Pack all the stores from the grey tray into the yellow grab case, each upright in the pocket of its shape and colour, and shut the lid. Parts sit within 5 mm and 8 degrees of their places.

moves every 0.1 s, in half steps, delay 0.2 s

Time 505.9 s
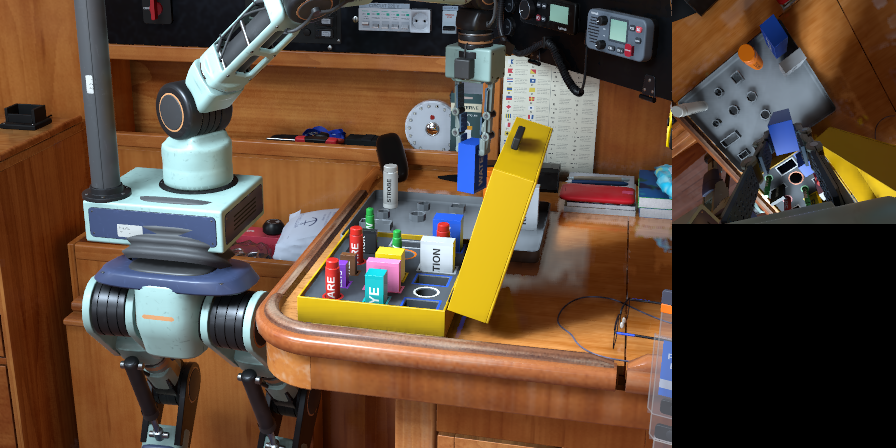C520 R560626713501600500577499436036e483546671

R464492406501532503500
R466492403499534502500
R467494404498532499500
R470494403498532499500
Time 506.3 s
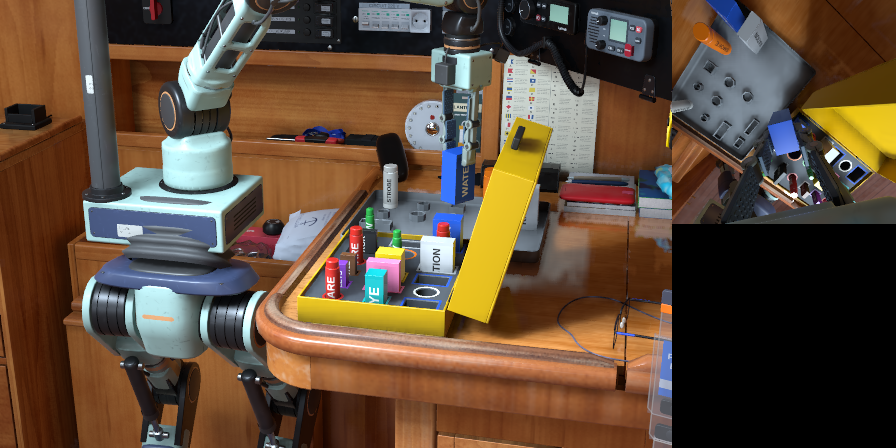C520 R551624692500600501559501419036e469542664

R471494405499532502500
R474494404499534502500
R474494400499534502500
R472494399500532500500
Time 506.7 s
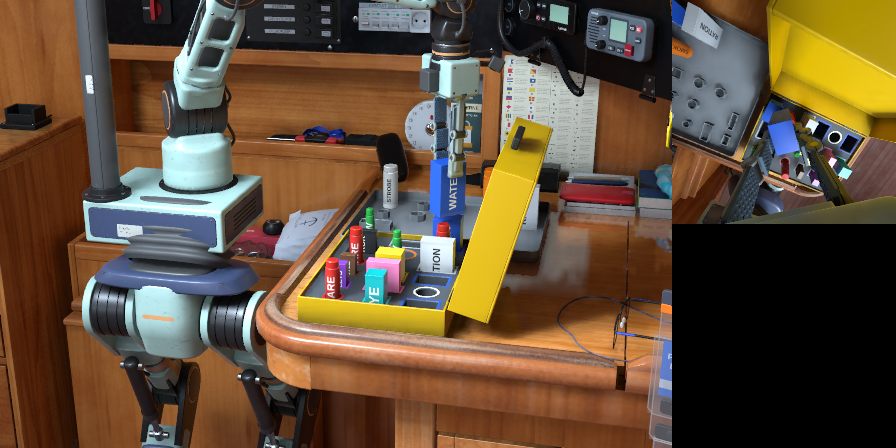C520 R545623671500600500537500407036e458540660

R474496403498532499500
R473496402498534499500
R474494403500534500500
R474498403500532500500
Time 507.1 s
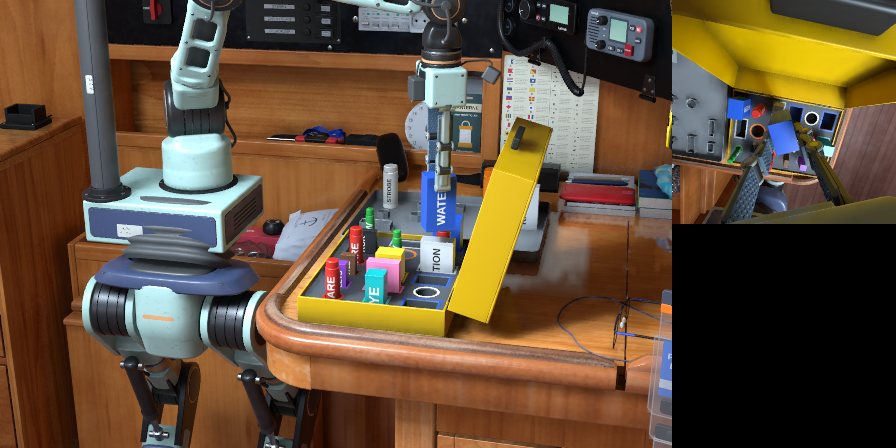C520 R538622649500600500512500401036e451541656

R474510404497532501500
R474522407497534501500
R481540430500530500500
R487556454500524500500
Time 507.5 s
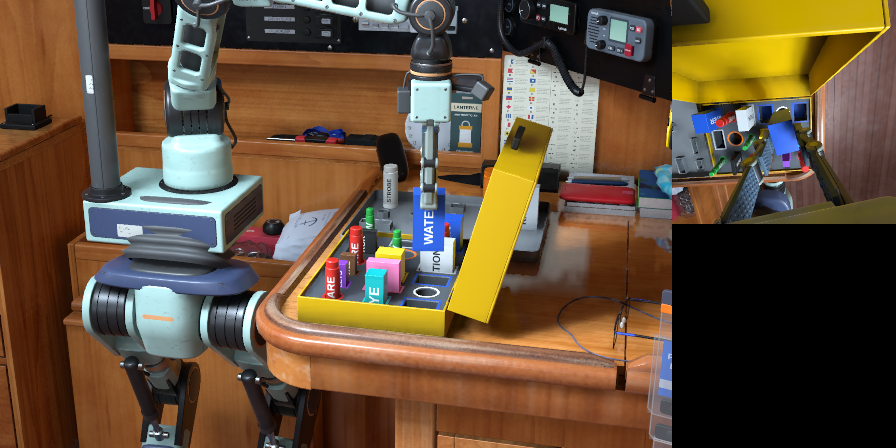C520 R532626626500600500484500401036e449544652

R494554477497514501500
R498546495498506499500
R500532500
R500520500500500500500
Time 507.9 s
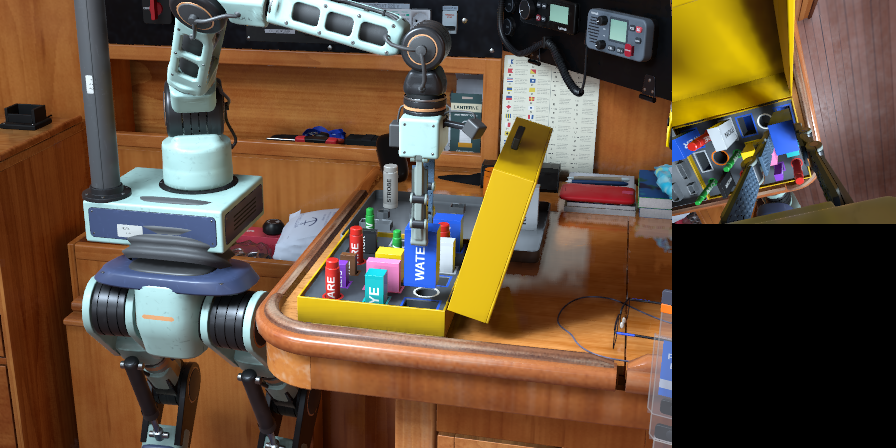C520 R531637621500600500474500403036e449548648

hold
hold
R500498500
hold
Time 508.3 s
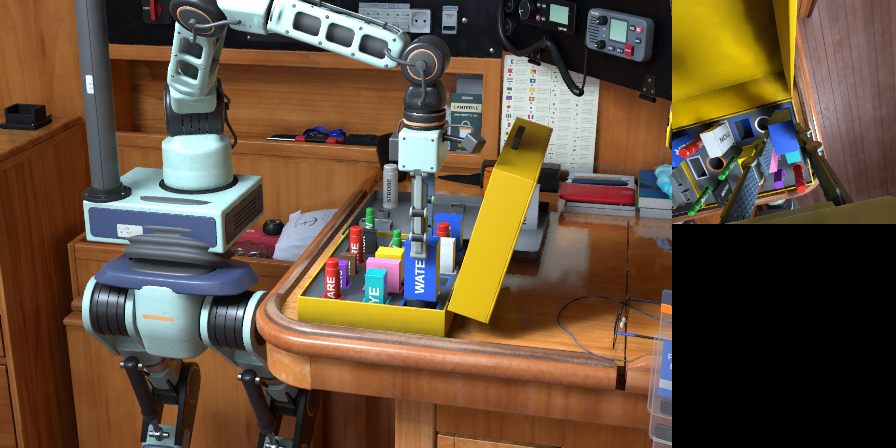C520 R531639621500600500475500403036e449549647

R500500500
R499502502
R496508503
R497516501
R500522500
R500528500
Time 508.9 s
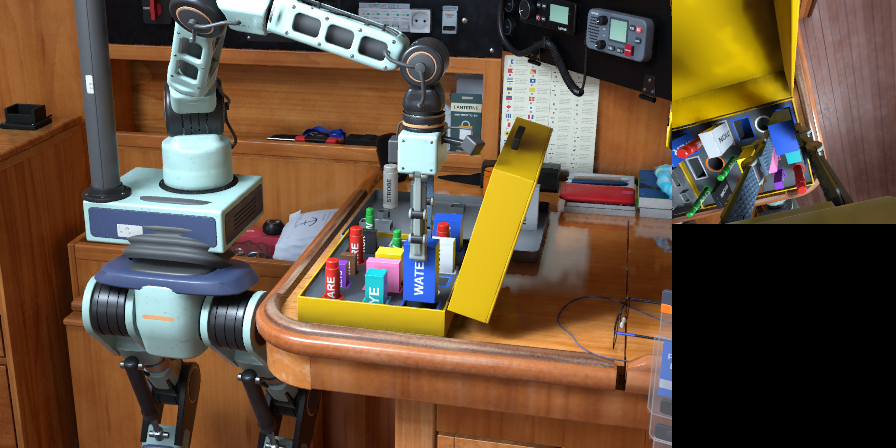C520 R530642621500600500475500403036e449549647

R500532500
R499534502
R500532500
R500526500
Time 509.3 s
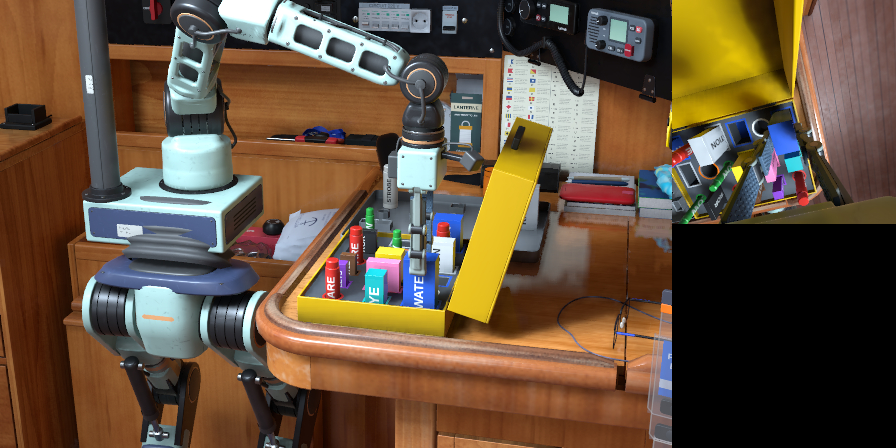C520 R530648621500600500475500403036e450552645

R500518500
hold
hold
R500502500500500500510
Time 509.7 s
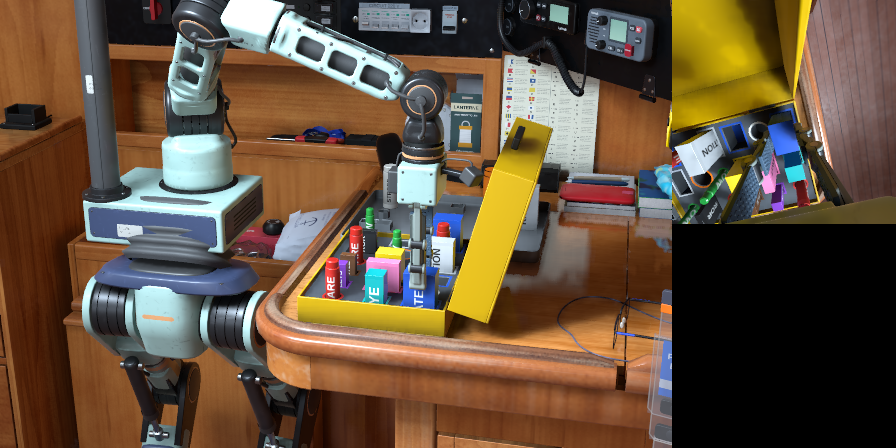C520 R530652621500600500475500403036e450553644

R500502500500500500504
hold
hold
R499496502
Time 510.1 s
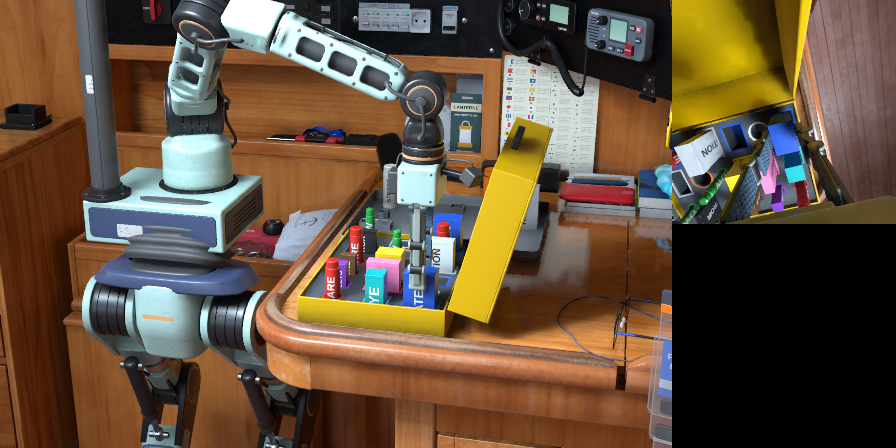C520 R530652621500600500475500403040e450553644

R499476502
R499452502500498500500
R501430507500490500500
R506418519500482500506
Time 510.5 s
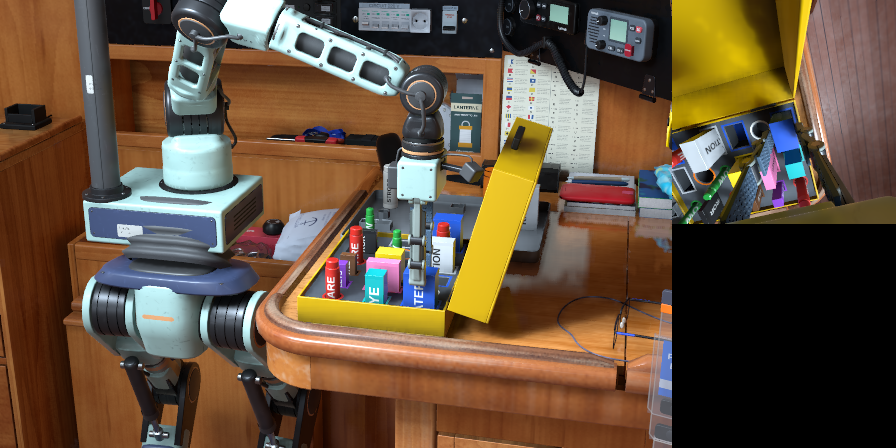C520 R530647622500600500475500403040e449551645

R514428549500476500500
R521448575500472500500
R526468593500468500500
R526488596501470503500
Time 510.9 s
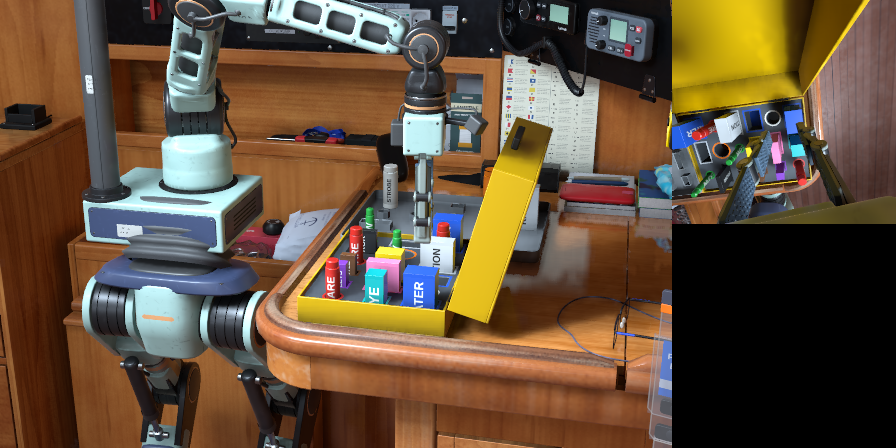C520 R533632632501600500492500400046e449545651

R528498601502470501500
R530504602500470500500
R527504603500470500500
R528504601502470501500
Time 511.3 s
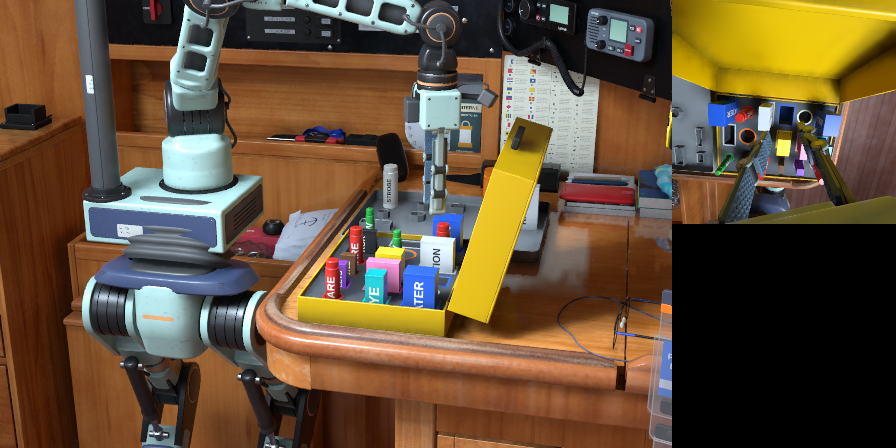C520 R539630653500600499516499401046e453542655

R528504601502470501500
R527504598501470498500
R529502599501470498500
R532504598502470501500
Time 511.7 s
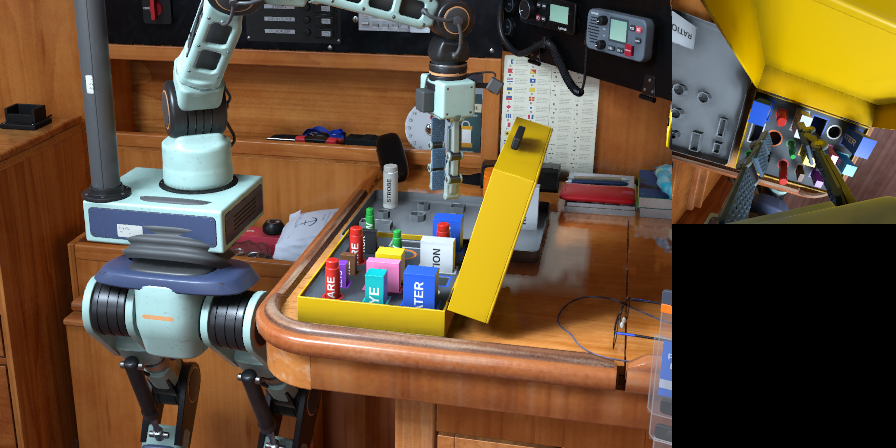C520 R546631678500600499541499409046e462542659

R538504595502470501500
R543504593501470498500
R547504595501470498500
R551504590502470501500
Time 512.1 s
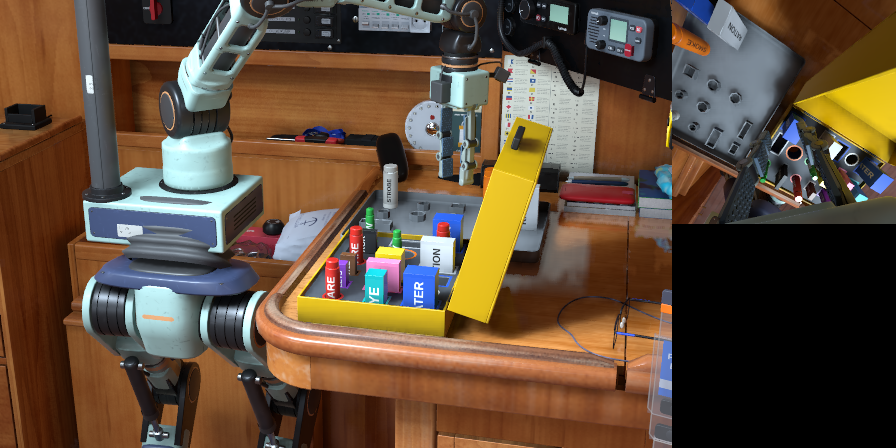C520 R555632700500600500561500420046e475545664

R558504586500470500500
R560504586501470498500
R563504585501470498500
R566504579501472498500
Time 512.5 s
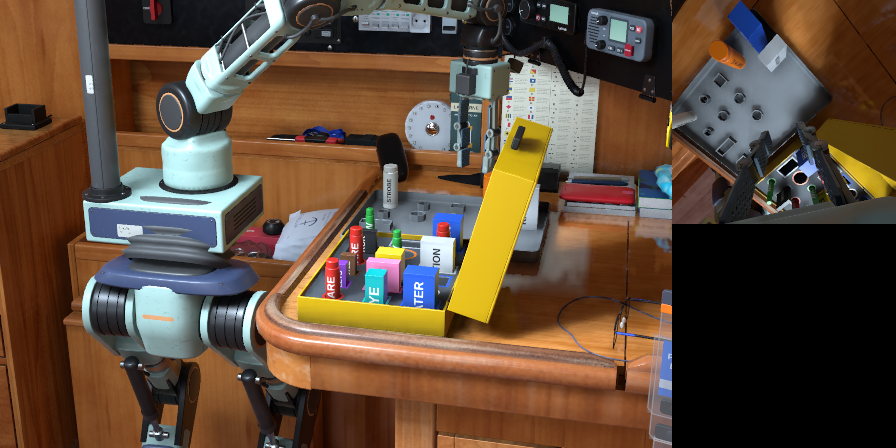C520 R566633717499600500575500434046e491552673

R566504579501472498500
R566506579501470498500
R567506580501468498500
R567508577499470497500
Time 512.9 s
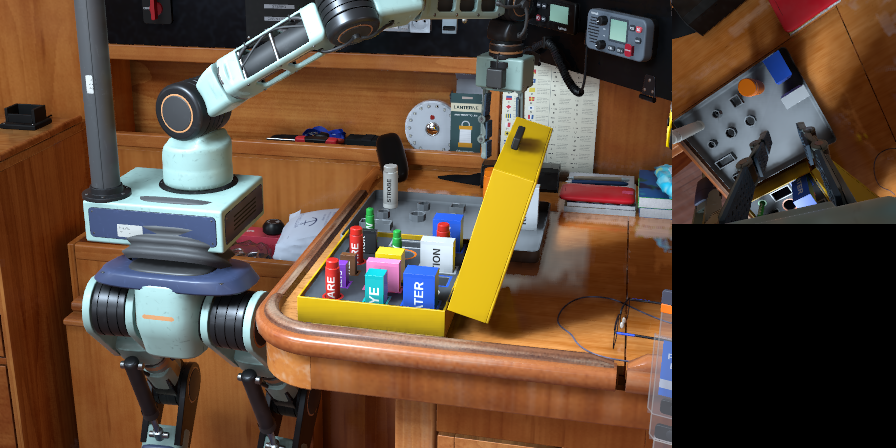C520 R581634734499600500588501453046e507563689

R562512573499474497500
R552518561501478498500
R531530533501486498500
R512538512
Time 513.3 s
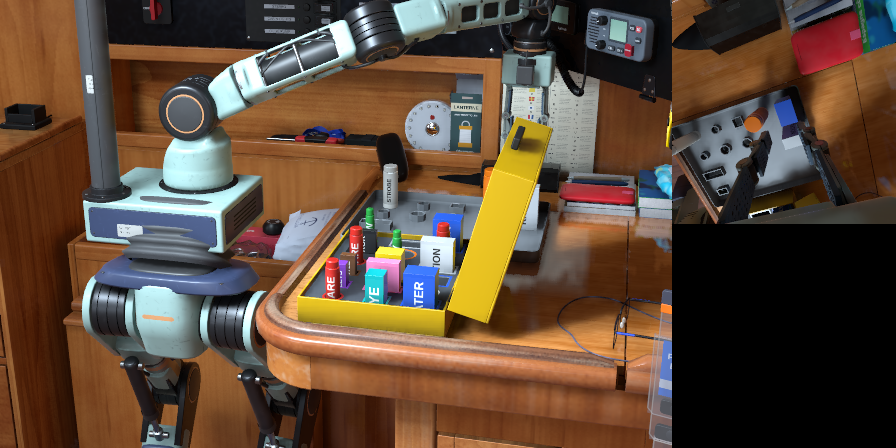C520 R595638751498600500596502473046e516575711

R504530500
R503520499
R500510500501500498500
hold
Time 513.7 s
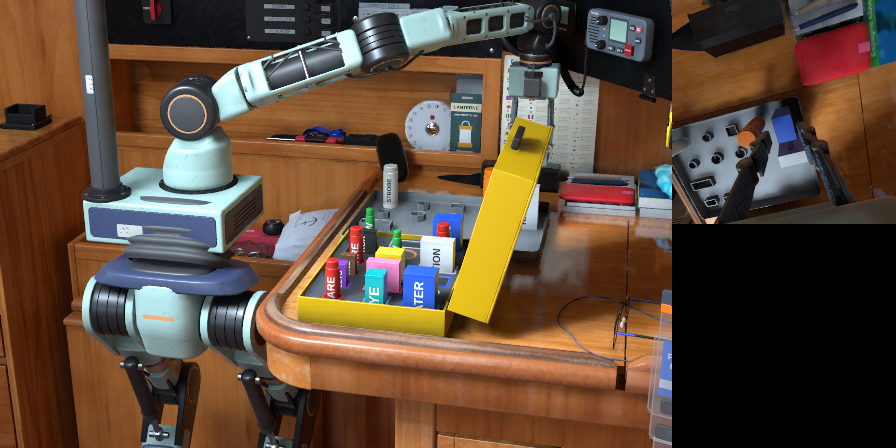C520 R596644751499600500597501474046e518578712

hold
hold
R501512498
R502524496
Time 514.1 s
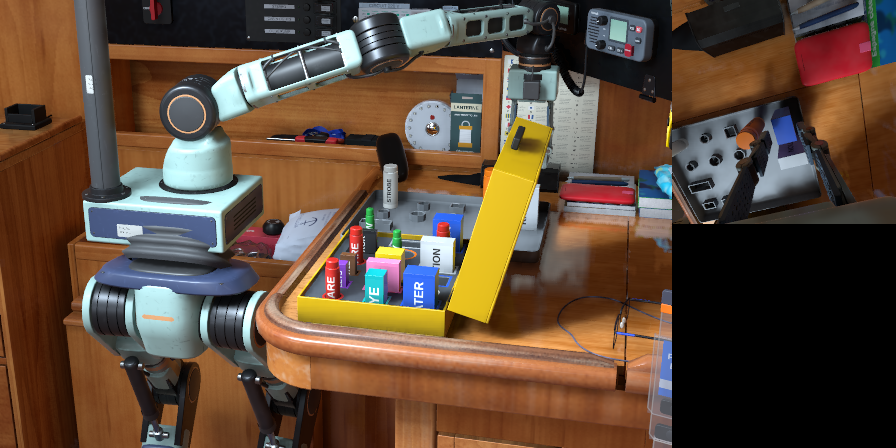C520 R596644751500600500597500474046e518578711

R502530496
R500528500
R499526502
R500522500
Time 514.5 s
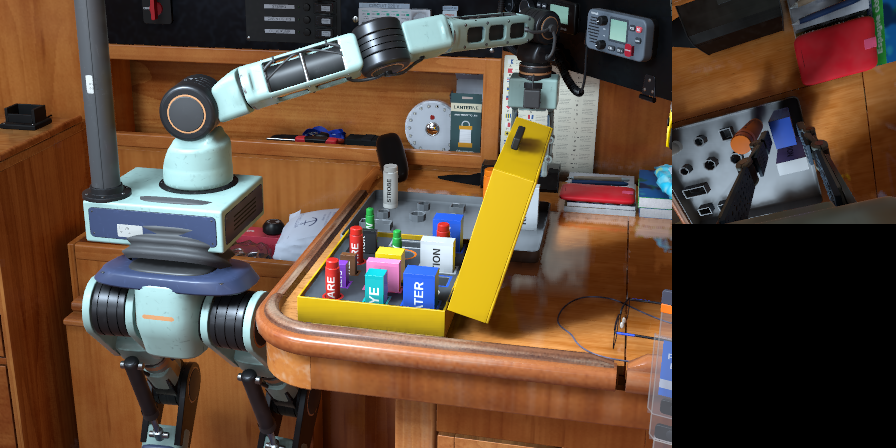C520 R596650751500600500597500474046e518580710

hold
hold
R500500500500500500486
hold
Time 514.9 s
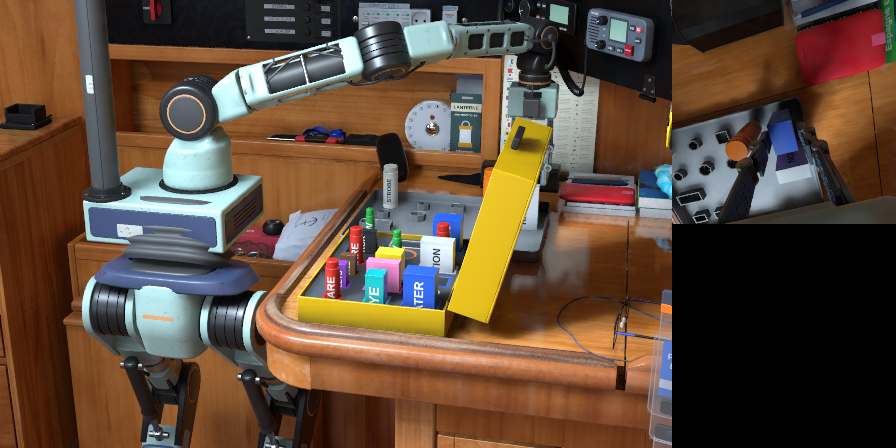C520 R596652751500600500597500474046e519581709

hold
hold
hold
hold
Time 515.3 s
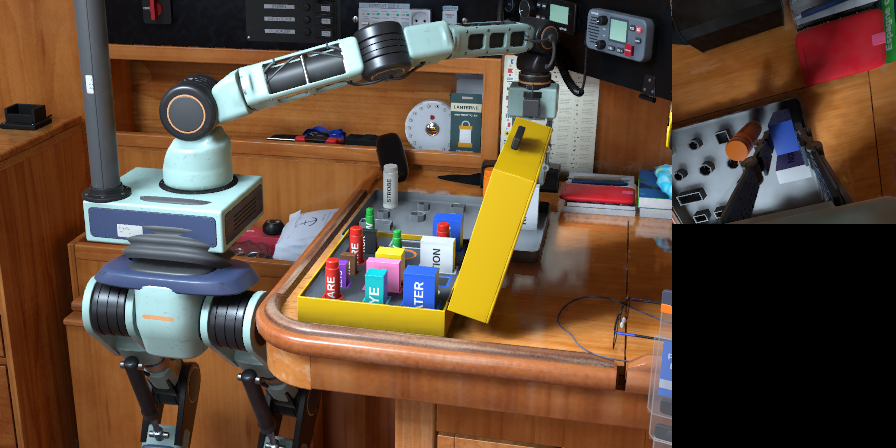C520 R596653751500600500597500474036e519581709

R500496500500500500496
R500476500
R500450500
R499424502500506500500
R496412498500516500500
R486408484498524499500
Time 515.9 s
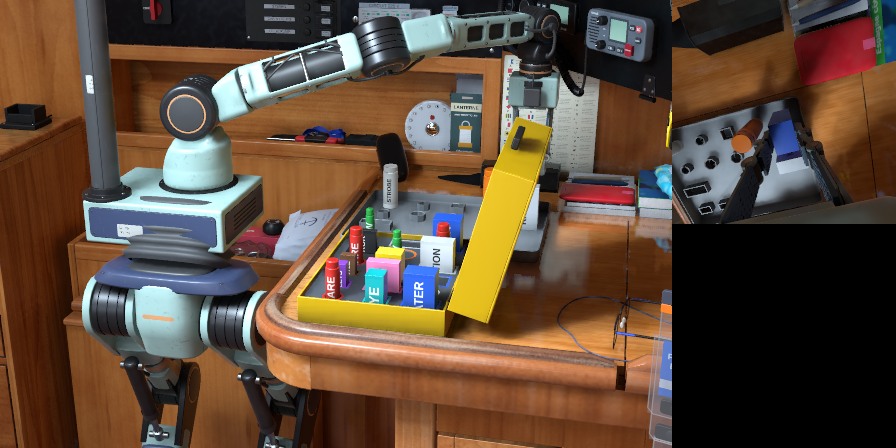C520 R596640751500600500596500471036e518578712

R471414468500530500500
R457436447500534500500
R445458431500534500500
R436476422502534501500e443436403
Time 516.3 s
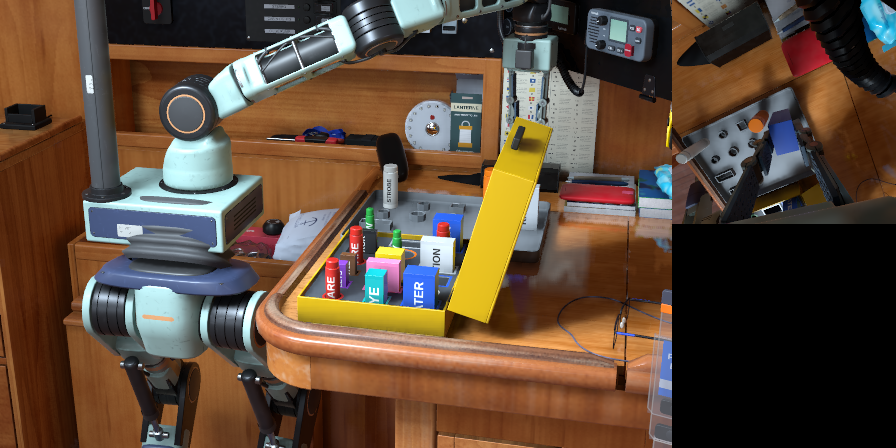C520 R590625744501600500588499452036e512567705

R431490419501534503500
R431498419501534503500
R433500420501534503500
R434498421501534503500
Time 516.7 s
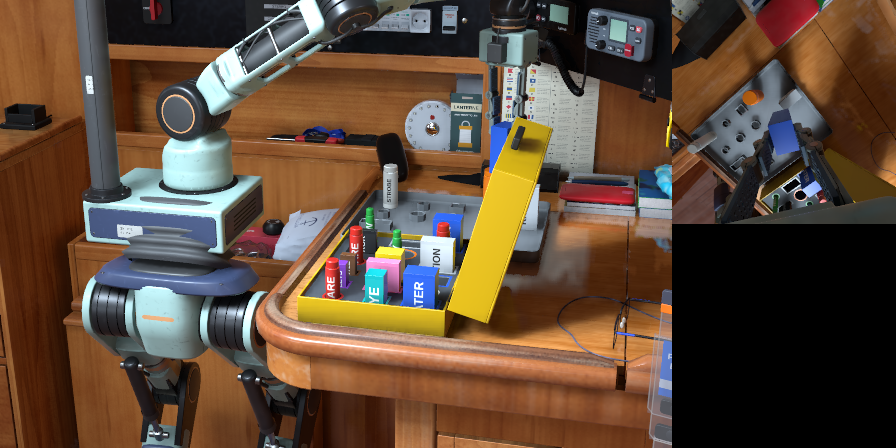C520 R574622725501600500570499429036e498553684

R435498419499534502500
R438498418499532502500
R442498414499534502500
R449498410499534502500
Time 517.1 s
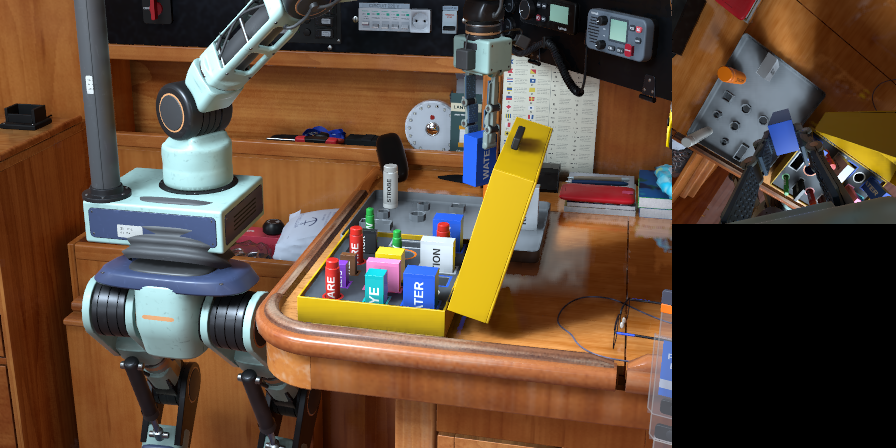C520 R561622710501600500553500415036e482545672

R453498410499532502500
R457498407501534503500
R460496404500534500500
R466498405500532500500
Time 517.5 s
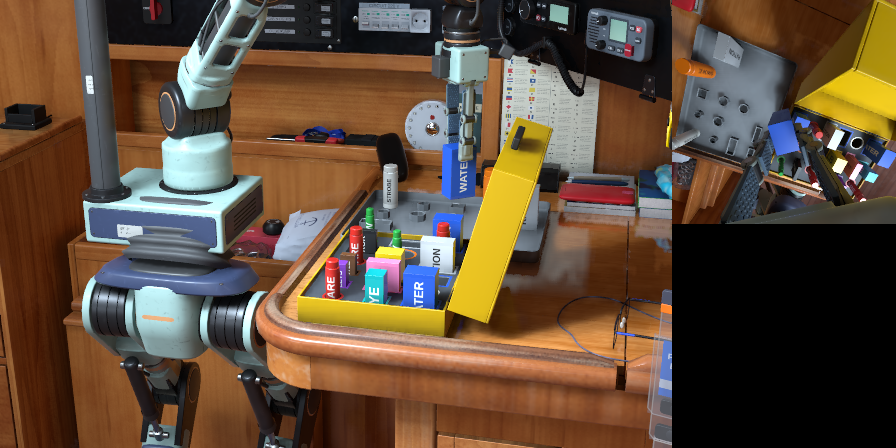C520 R550622687500600501526501403036e467539666

R471498401499534502500
R473498402499534502500
R473502402499534502500
R474512404498532499500
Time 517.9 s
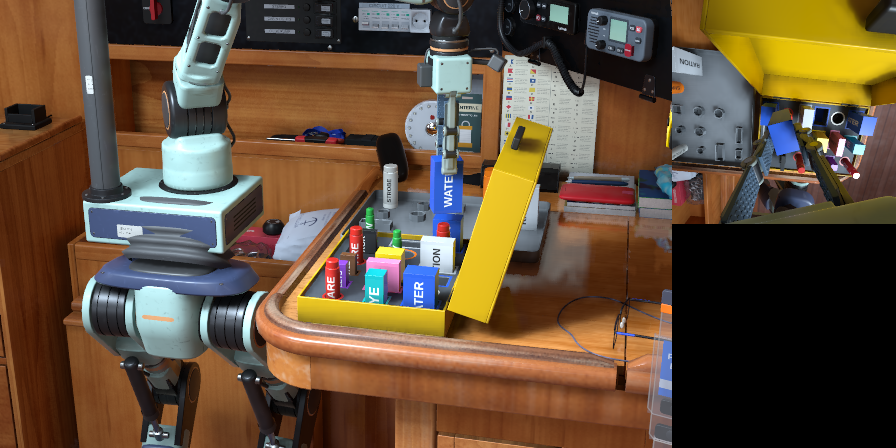C520 R544621668500600501504501400036e457538662

R475526410498532499500
R481542430499528502500
R487556454499522502500
R494556477498512499500
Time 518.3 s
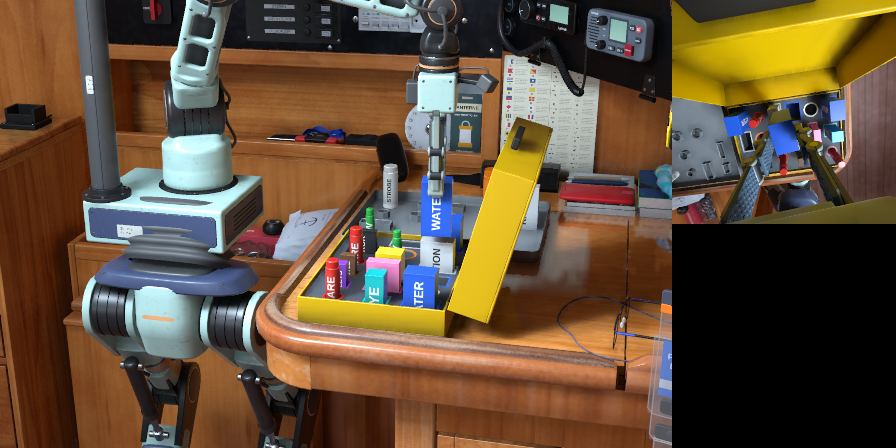C520 R538627649500600501480501402036e452540657

R496544494
R500532500
R502522501
R500510500
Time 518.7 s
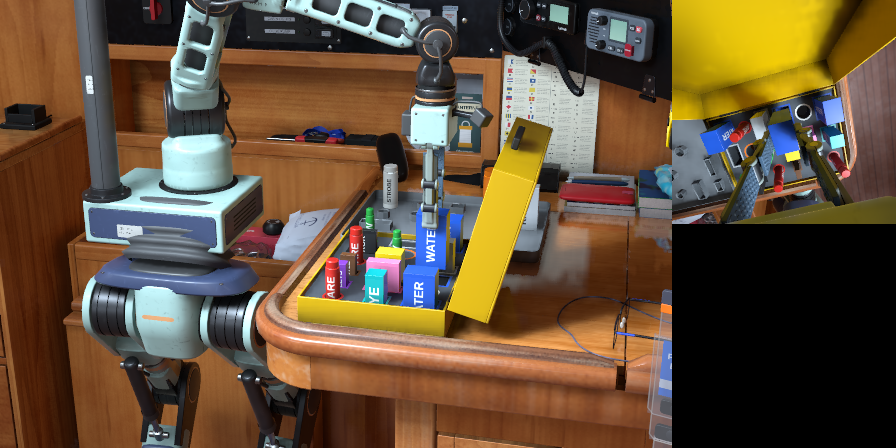C520 R537638646500600500475500403036e453543655

hold
hold
hold
R499502502
R499508502
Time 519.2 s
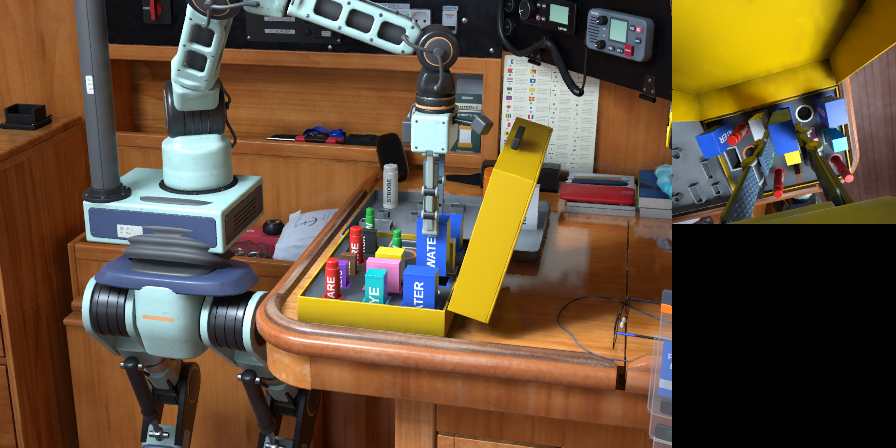C520 R537639646500600500475500403036e453543654

R500516500
R500524500
R499528502
R500530500
